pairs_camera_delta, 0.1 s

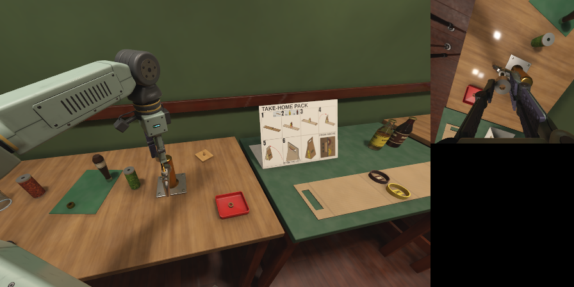R -169 33 505, -1 80 60, -57 -49 66, 29. Base. Camera 1362, 0 -80 -60

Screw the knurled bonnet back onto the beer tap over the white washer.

position x=+0 y=+10 z=+7 rotation rx=-0.1 ry=-3.9 rz=-3.3 grip=-29 | base forward=+0 left=+0 turn_left=+0.0
